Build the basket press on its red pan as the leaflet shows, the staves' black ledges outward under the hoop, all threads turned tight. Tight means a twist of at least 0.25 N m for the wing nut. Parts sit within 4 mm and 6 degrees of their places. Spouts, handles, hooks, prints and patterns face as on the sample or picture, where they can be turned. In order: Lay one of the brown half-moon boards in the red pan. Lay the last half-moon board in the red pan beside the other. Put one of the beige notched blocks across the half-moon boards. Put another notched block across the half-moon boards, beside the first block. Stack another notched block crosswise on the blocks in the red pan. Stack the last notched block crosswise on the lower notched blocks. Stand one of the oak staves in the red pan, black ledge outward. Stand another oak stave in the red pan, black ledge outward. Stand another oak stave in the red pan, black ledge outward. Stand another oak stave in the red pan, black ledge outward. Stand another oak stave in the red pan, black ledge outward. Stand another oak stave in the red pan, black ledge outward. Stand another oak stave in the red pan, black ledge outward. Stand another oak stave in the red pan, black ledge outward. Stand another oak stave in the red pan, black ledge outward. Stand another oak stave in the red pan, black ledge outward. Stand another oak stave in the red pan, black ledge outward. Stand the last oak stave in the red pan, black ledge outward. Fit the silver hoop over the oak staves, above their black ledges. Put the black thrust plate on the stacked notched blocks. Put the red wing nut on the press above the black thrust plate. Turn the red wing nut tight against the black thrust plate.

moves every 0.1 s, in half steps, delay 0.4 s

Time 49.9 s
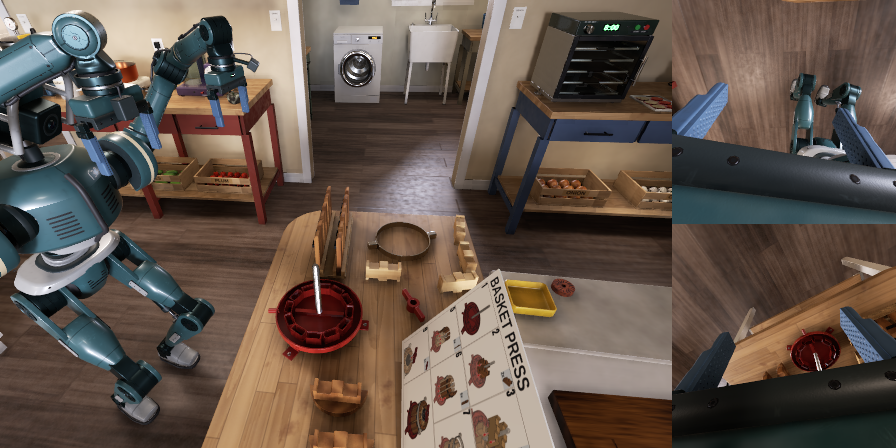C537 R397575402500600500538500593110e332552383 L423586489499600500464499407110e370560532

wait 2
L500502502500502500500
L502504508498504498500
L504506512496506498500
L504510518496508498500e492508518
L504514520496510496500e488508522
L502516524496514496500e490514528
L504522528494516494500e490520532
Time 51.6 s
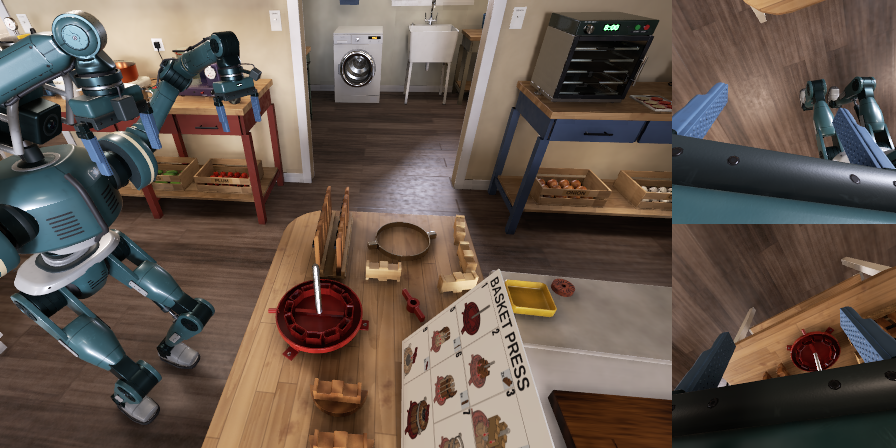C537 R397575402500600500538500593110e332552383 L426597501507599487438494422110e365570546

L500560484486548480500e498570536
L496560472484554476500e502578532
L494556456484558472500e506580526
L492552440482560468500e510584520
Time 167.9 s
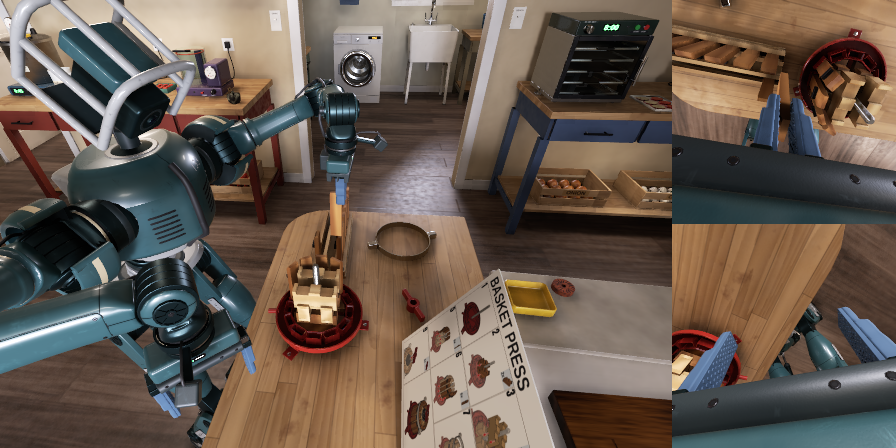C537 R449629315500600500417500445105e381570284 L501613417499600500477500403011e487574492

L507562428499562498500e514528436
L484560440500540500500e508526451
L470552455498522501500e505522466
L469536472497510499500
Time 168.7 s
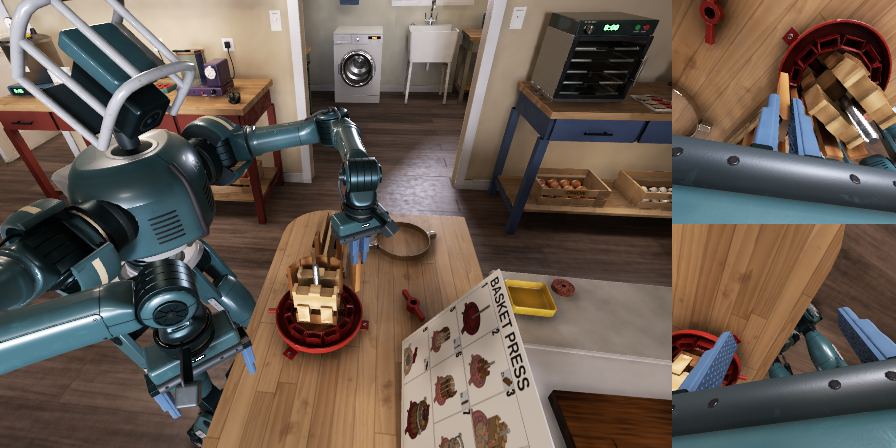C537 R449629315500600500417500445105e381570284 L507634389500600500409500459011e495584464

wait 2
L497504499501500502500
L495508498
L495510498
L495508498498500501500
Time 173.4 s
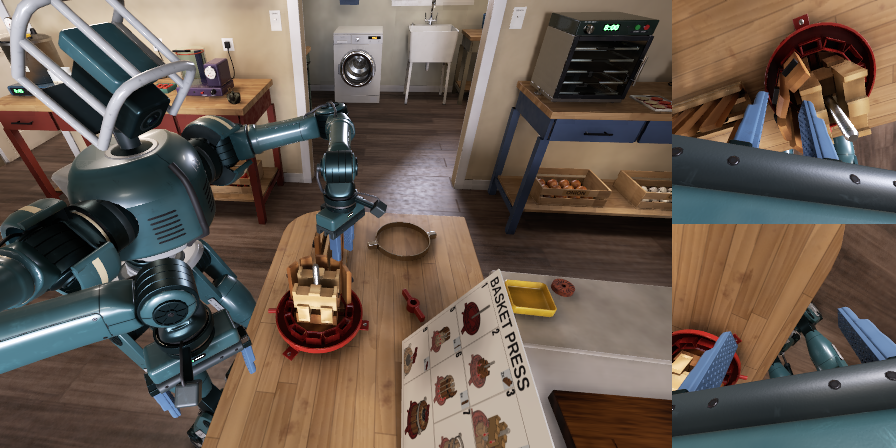C537 R449629315500600500417500445105e381570284 L499633396503600496444498417034e494584474

L482502540502416495500e491486518
L482502540502414495500e491484518
L480504541502414495500e492488513
L479504539505416496500e493490517
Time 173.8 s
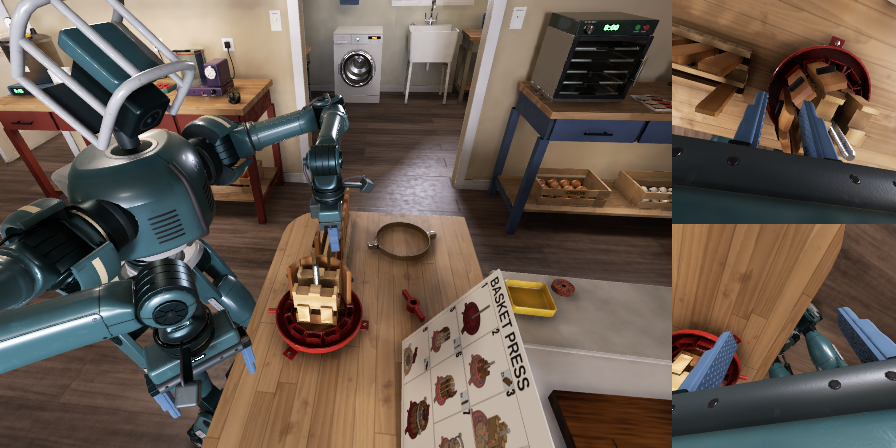C537 R449629315500600500417500445105e381570284 L494633406509600500513499401034e492580482

L478506539506416498500e494494515
L478508539506418498500e493496517
L478512541504430499500e491500524
L476518542504446499500
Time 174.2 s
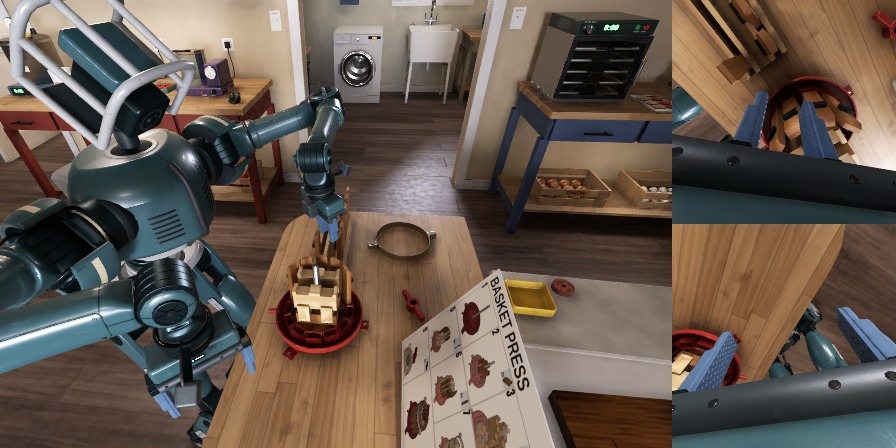C537 R449629315500600500417500445105e381570284 L491634414511599507565499424034e491578485

L479522537502466499500
L487524524502484499500
L495518510
L497510503
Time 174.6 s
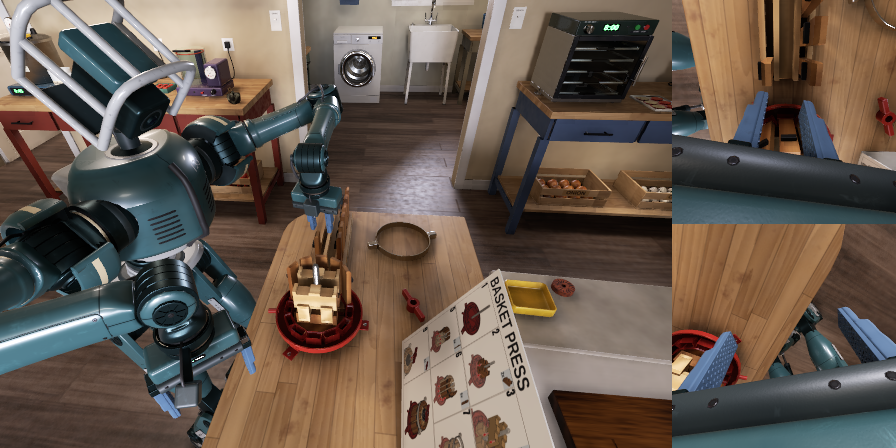C537 R449629315500600500417500445105e381570284 L486636423505599516596500473034e489577489

hold
hold
L500508500
L501518502499502503500
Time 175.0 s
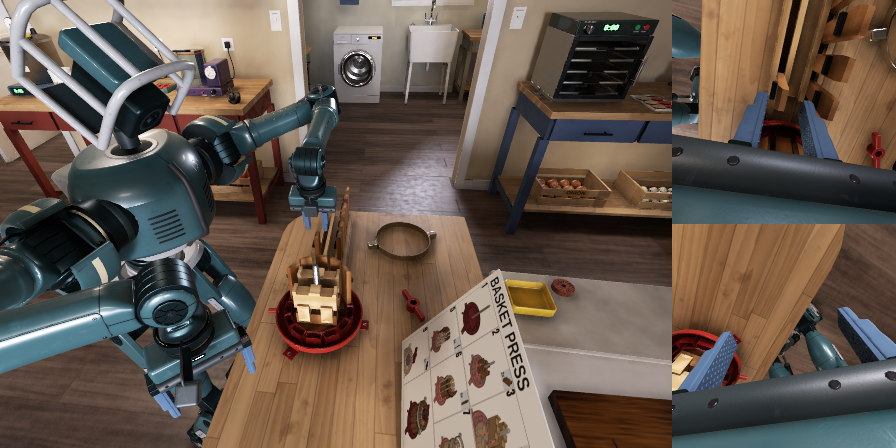C537 R449629315500600500417500445105e381570284 L483640428503598518599499489034e488579493

L501532502
L500540500
L499536498
L500524500
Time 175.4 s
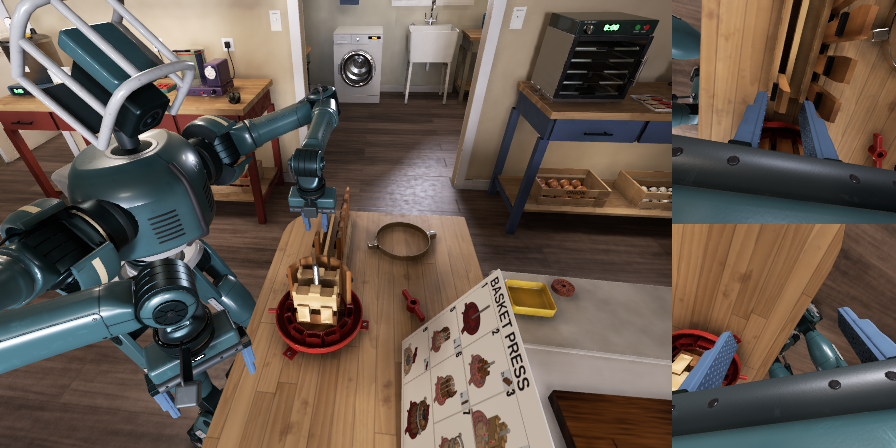C537 R449629315500600500417500445105e381570284 L483641428503598518599499489034e488580493

L500510500
hold
L500500500
L500500500500500500466
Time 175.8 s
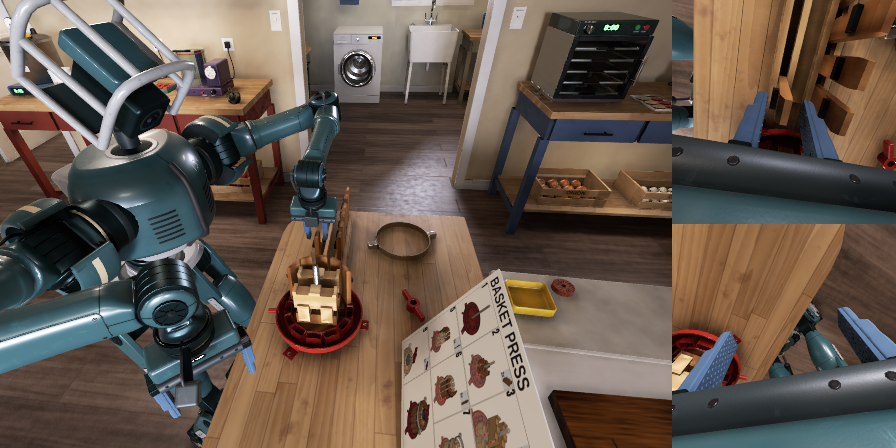C537 R449629315500600500417500445105e381570284 L483649428502598517599500488034e489584493

hold
hold
hold
hold
hold
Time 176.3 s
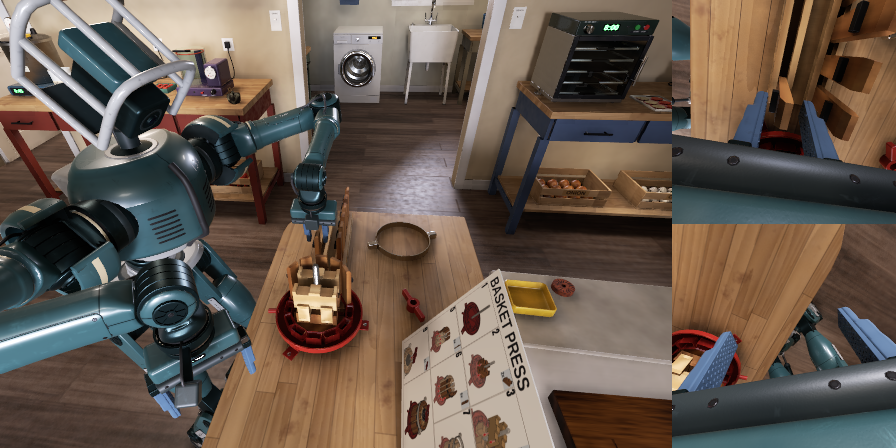C537 R449629315500600500417500445105e381570284 L483650429502598517599500488034e489584493

hold
hold
L500488500
L500476500
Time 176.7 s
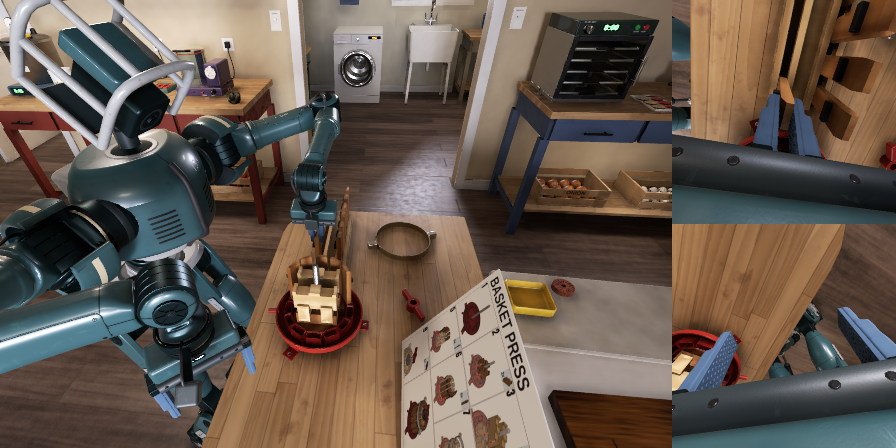C537 R449629315500600500417500445105e381570284 L483650429502598517599500488011e489584493

L503468497
L506466492500496500500
L512470481499488498500e502478480
L518478473500478500500
L524480466500460500500
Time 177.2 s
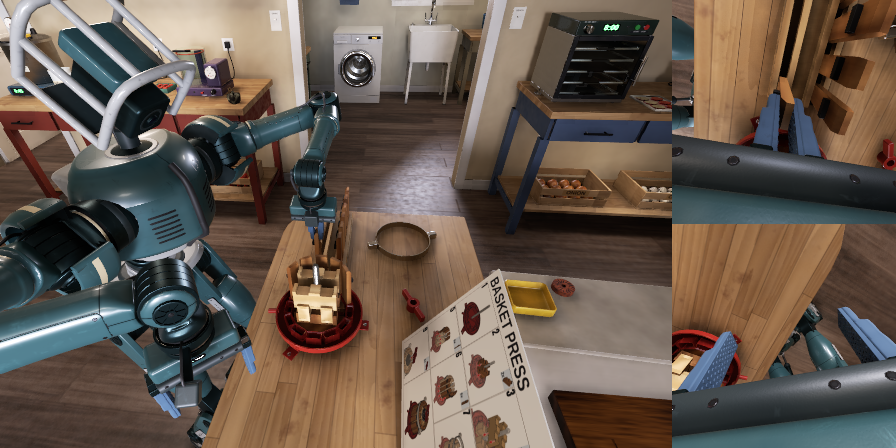C537 R449629315500600500417500445105e381570284 L483647428502599517599500488011e489583493

L529482462500442500500
L532484464500428500500
L530486464499416498500
L531488466499412498500e502486476
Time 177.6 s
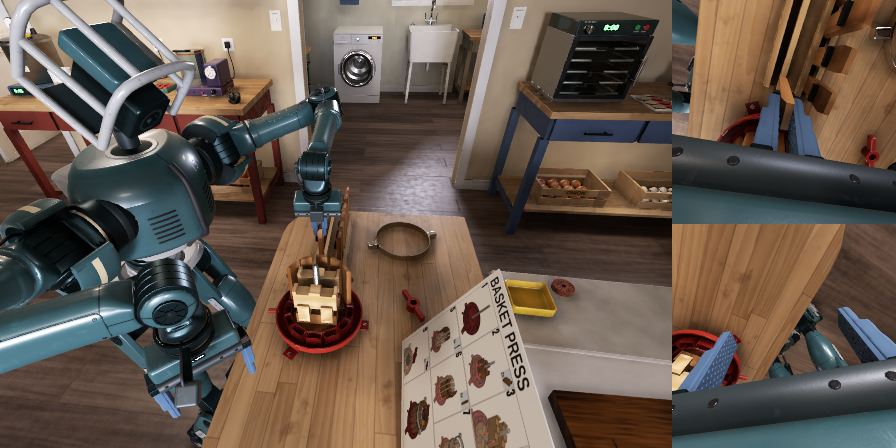C537 R449629315500600500417500445105e381570284 L486641424499599517600501502011e489579490

L534488465500412500500
L536488464500412500500
L535490467502412499500
L538492468502412499500
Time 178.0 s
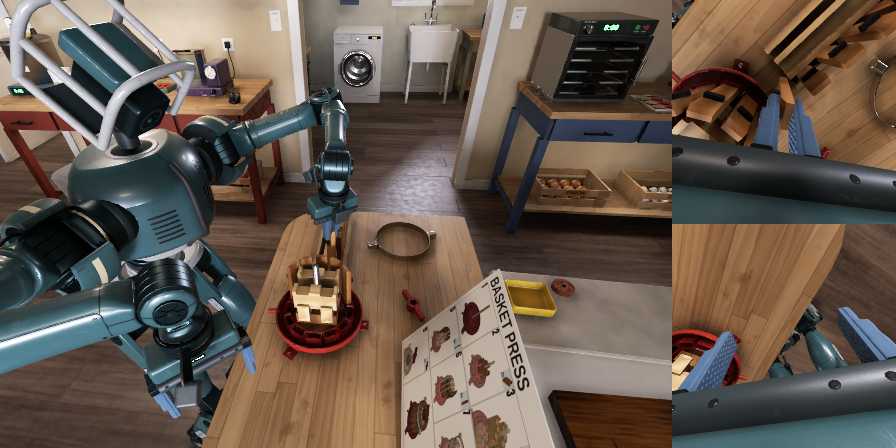C537 R449629315500600500417500445105e381570284 L493637416490599514583500556011e491578483

L540492467499414498500
L539492466499412498500e499488485
L539492465499412498500e500486481
L538494462500412500500e499488479
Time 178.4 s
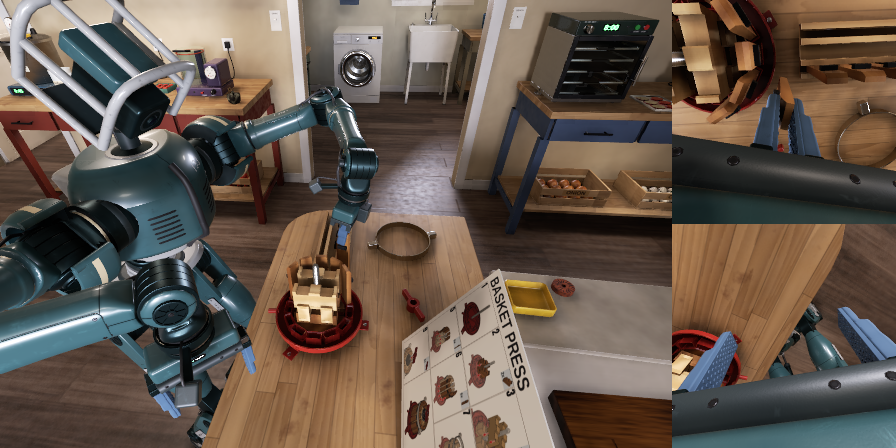C537 R449629315500600500417500445105e381570284 L501635408483598505529500596011e492576479

L537494460500412500500
L529496456502412499500
L520500453501412497500
L503504448499414498500
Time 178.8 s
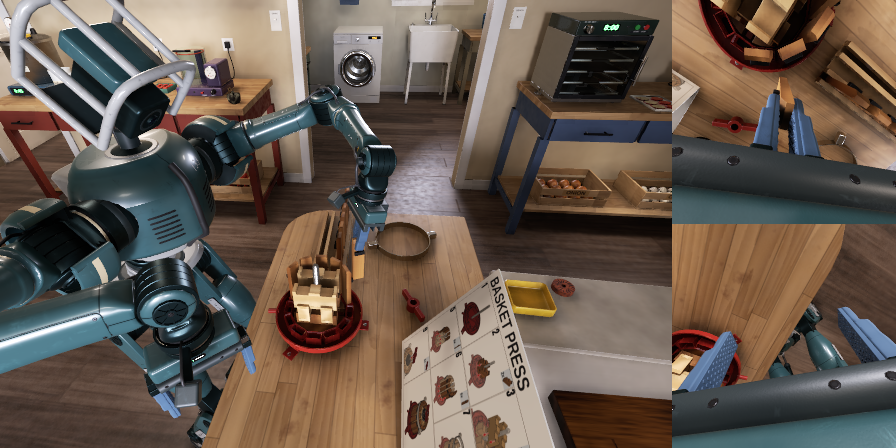C537 R449629315500600500417500445105e381570284 L509633400484598493463500593011e492574475

L487508450500422500500
L469512453500440500500
L459514461500460500500
L463512473500480500500
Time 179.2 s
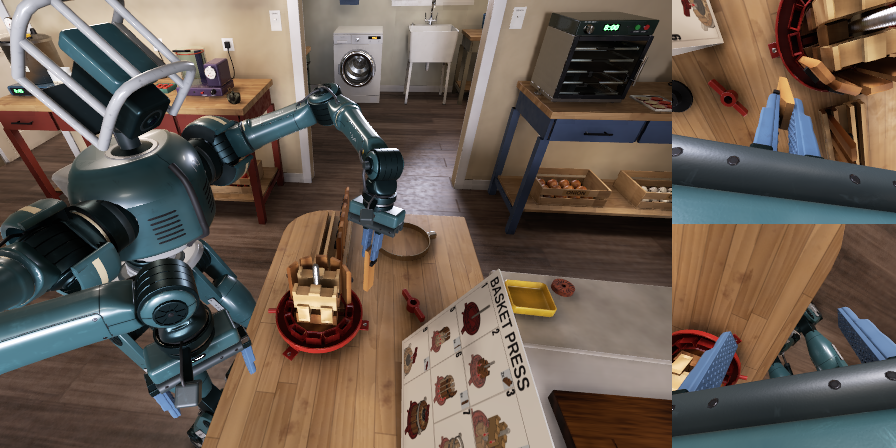C537 R449629315500600500417500445105e381570284 L515633390492599485413500550011e492571469

L473508484
L487504494
hold
hold
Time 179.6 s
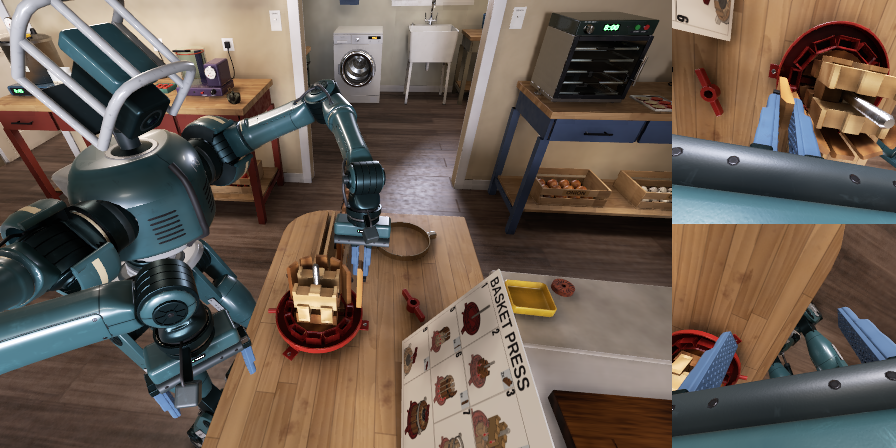C537 R449629315500600500417500445105e381570284 L508635381498599483401500512011e491568462

L498502501
L496504499500498500500
L494506500
L494506502
L494506502497500499500
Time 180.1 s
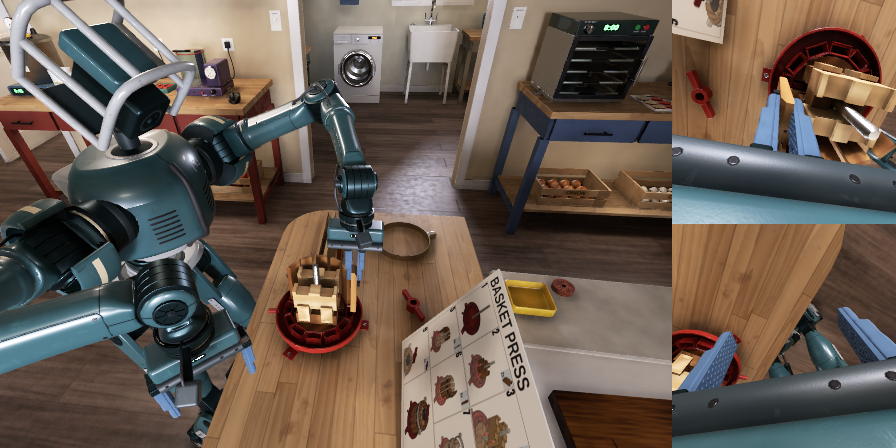C537 R449629315500600500417500445105e381570284 L506636379498599483401500511011e490567461

L494506500
L494506500
L494506502
L496508501
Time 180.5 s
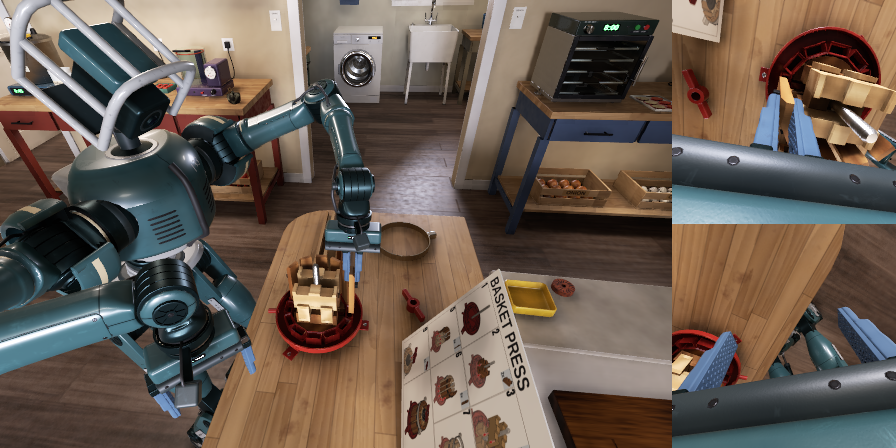C537 R449629315500600500417500445105e381570284 L504637379498598483401500510011e490567461

L498508501
L500510500
L500510500
L500510500
